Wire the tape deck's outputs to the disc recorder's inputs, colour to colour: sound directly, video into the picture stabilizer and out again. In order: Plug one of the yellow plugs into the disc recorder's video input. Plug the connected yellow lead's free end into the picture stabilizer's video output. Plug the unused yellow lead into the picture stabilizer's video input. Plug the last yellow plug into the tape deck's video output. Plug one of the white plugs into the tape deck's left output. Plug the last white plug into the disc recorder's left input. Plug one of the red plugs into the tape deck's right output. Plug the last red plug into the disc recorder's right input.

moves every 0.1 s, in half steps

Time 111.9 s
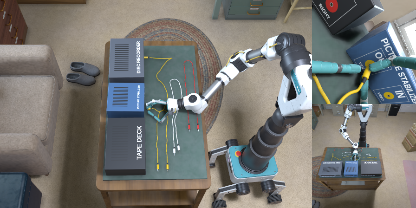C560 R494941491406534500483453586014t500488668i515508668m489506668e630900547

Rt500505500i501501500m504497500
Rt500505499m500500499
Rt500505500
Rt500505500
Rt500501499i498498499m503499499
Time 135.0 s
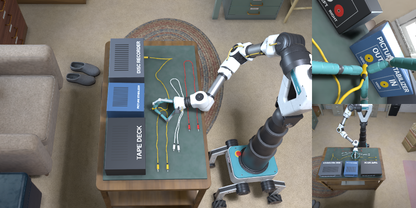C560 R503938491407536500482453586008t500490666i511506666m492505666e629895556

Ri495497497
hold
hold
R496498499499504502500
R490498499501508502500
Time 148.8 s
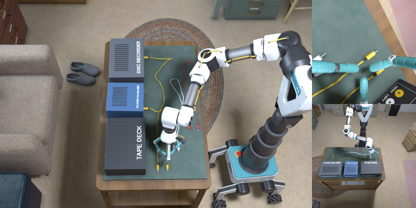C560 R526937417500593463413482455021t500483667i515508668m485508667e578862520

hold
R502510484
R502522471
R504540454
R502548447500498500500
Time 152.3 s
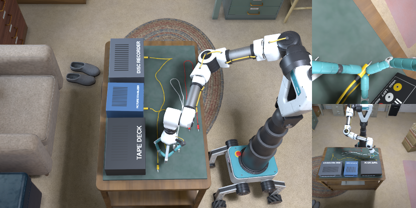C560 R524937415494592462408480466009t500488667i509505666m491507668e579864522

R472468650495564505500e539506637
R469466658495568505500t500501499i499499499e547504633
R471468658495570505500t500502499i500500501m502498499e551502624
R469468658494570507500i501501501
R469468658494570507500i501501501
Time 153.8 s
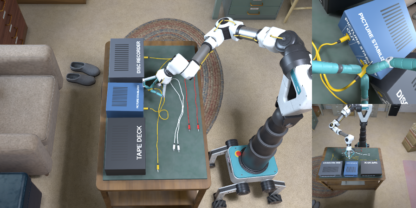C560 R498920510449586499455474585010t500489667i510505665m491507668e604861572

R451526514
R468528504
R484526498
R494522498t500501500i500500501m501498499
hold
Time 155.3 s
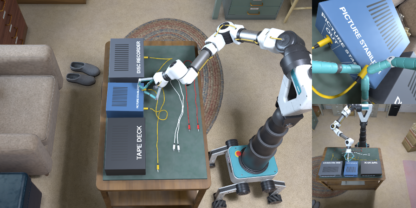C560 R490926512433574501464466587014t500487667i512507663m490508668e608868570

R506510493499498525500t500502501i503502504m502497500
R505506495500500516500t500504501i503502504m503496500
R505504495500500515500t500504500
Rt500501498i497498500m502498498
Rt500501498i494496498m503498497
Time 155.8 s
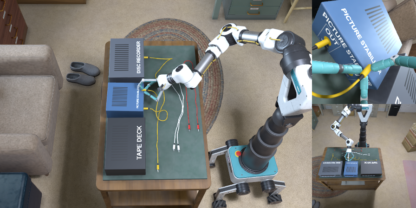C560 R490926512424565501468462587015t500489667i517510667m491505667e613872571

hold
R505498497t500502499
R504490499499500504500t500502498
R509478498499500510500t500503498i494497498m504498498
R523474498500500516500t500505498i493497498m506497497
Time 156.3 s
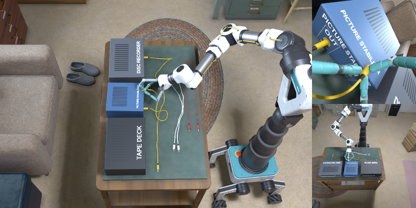C560 R490925512422563501469461587010t500490665i514508666m492504666e614873572

R540476498501500521500t500505498i494497498m506496497
R565496499501500527500t500505498m506495497e562518529
R581518501501500534500i495497498e579528528
R568556500499500535500e581548508
R544584498499498533500t500506498i494496497m507495496e583576475
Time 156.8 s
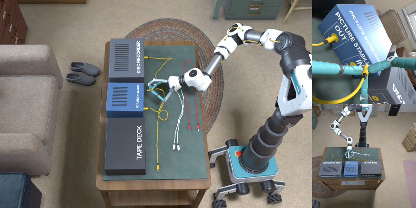C560 R500925512412547501478456587007t500491665i512507666m493504666e626877576

R521590498499498525500t500507497i493495496m508494495e575584454
R513576497502498517500t500504498i495497497m506495497e566576449
R508546500501500511500
hold
R502506501
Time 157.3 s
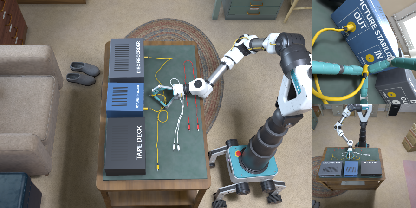C560 R503938512407536501483453587007t500492665i512507666m493503666e637890568

hold
hold
R490498499501502502500e504512486
R477498500501504504500e505526468
R466500501500504506500e503532457
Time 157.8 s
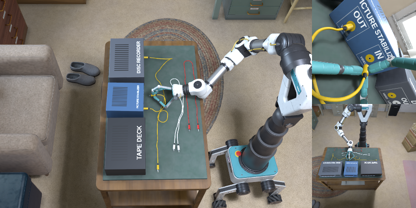C560 R501938513406535502484453587007t500492665i512507666m493503666e637892565

R466500501500504506500e501530459
R475500501e501524467
R484498500e503518474
R490496499e506516479
R494496500e507514481
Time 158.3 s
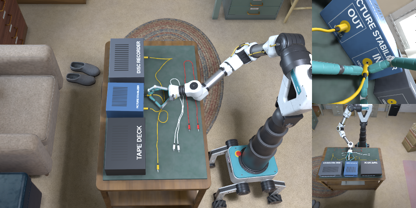C560 R496938513405532503487452587007t500492665i512507666m493503666e638897558

R494496498m505494496e507514483
R494496498e507512483
hold
R497498497
R497498497
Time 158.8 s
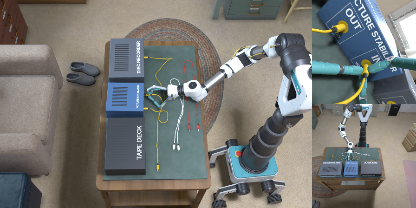C560 R494938513405532503487452587007t500492665i512507666m493502666e639900555

hold
hold
Ri496496497m507497496
hold
hold
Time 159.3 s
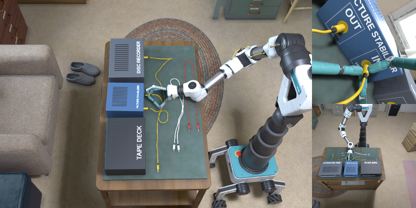C560 R494938513405532503487452587007t500492665i512507666m493502666e639900555

R501500498
R499504498
R496508499
R494510498i495496496
R488508499t500505498i493495496m508495496
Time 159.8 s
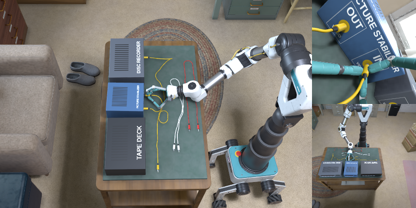C560 R494940513405532503487453587007t500492665i513507665m493502666e639900554

R482506499t500506497i491494496m509495495
R477504502t500507497i490493496
R475504501i490493495
R479502502
hold
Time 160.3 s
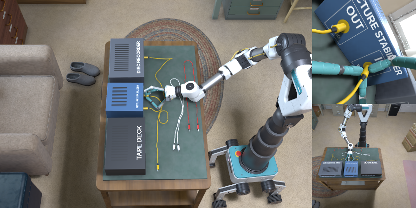C560 R491940513405532503487452587007t500492665i514507664m493501665e637901552

R494502500
R501502498
R503500497m510497495
hold
R503500497
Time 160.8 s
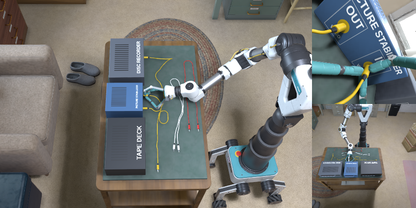C560 R490940513405532503487453587007t500493665i514508665m494501665e637901552

hold
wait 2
R500502500
hold
R496502501
R485500502t500505497i488492494m510497495
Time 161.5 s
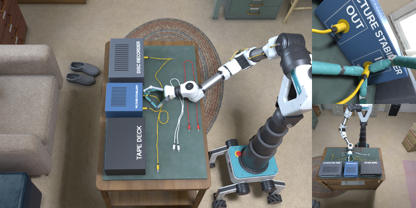C560 R490940513405532503487452587007t500493665i515508665m494501665e637901552

R476500504e478494496
R476500504
hold
R492502500
R503500497
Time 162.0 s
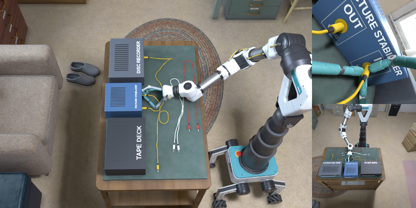C560 R488940514405532503487452587007t500493664i515507665m494502665e634900551

hold
hold
Rt500505498m510498494
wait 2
Rt500502499i493496497m505498497
R502498499t500500499i499500500m500499500
R504496499t500499500i501500500m499500500
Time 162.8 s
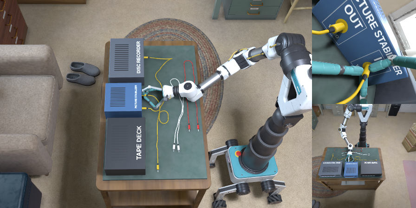C560 R488940513405532503487453587008t500492665i515508666m494502666e635900552

R507494498t500498500i501501500m499501500
R517492498t500498500i502501500m498501500
R530488498t500497500i503501500m498501500
R540482498501500498500t500497500i502501500m497502499
R544474499500502494500i500500499e519486536
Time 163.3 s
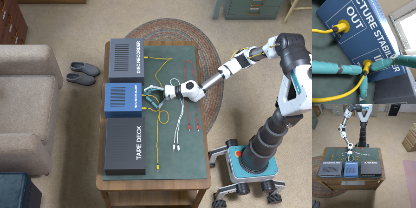C560 R492939513406533503487452587015t500488665i518509666m490504666e638900554

R542452499500502485500t500496500i498500500m495504500e504470555
R541432493502498476500t500496501i498500501m496503501e484452568
R539420463506486469500t500497502i497499502e460436572
R538424428512472464500t500498502i498499501m499501501e439428564
R534442391518456464500
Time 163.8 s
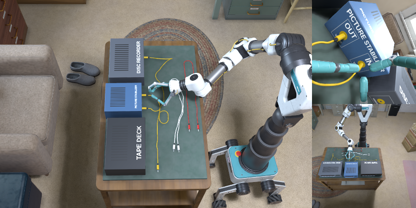C560 R499928509412547499475453585021t500483667i515508667m486508667e634891566

R528464367520446466500
R523480353521440468500
R521488348521436470500e402448486
R519490348522436471500e394446471
R517492347522436471500e389444457
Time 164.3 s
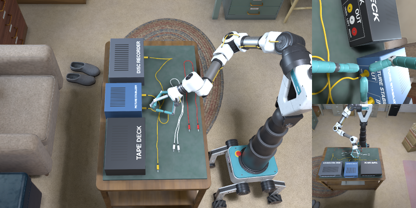C560 R505925479429566475435452559021t500483667i515508667m485508667e615881565

R517492345521436470500
R516492343521436470500
R516494341521436470500
R516498341522436471500
R515514345520436472500
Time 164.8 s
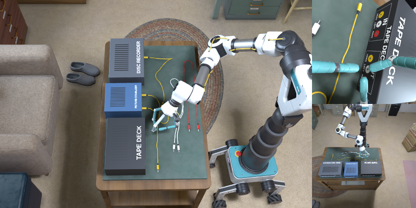C560 R509925446459583462409462517021t500483667i515508667m485508667e592871548

R516532349520440472500e414454358
R513546367517446476500
R513550385516454479500
R509544413510466486500
R509534438507476489500
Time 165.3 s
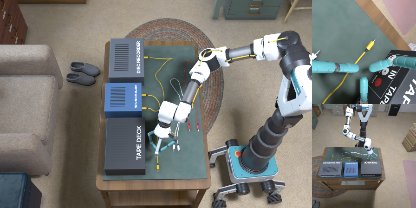C560 R513935420488592462405478479021t500483667i515508667m485508667e579864520

R508520465
R504508485502494499500
R504500495
hold
hold
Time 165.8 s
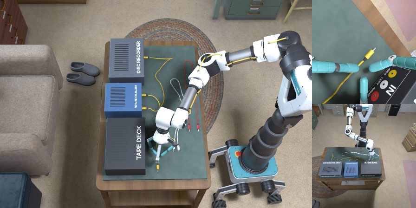C560 R514937416492593463406481473021t500483667i515508667m485508667e578864514

hold
R500508484498498499500
R499520466498496499500
R499536450496494501500
R499546444496494501500
R501550457
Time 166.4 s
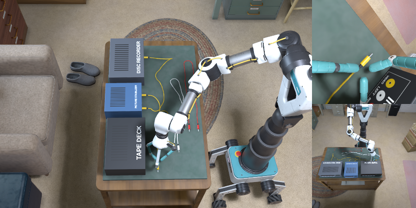C560 R513942410493592461406481470021t500483667i515508667m485508667e579865507

R502546476498498501500
R505536489
R509524496
R518510496
R526500495
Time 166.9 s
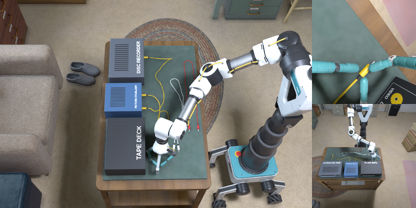C560 R514949406493591460407480470021t500483667i515508667m485508667e580868503

R526482497e497498520
R520464501m500501500
R509448521502498501500
R501442542504498499500
R496446551506496500500
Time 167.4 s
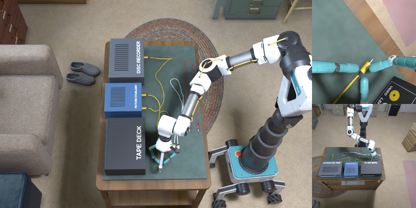C560 R517943409493592461407480469021t500483667i515508667m485509667e579867509

R498454547
R500470531
hold
hold
hold
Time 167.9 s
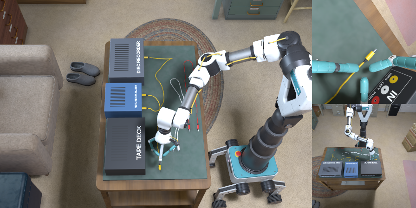C560 R517937415494593463407481467021t500483667i515508667m485509667e578864515

hold
R500510485502498499500
R498522470502494499500
R496538453500490500500
R494548445500488500500
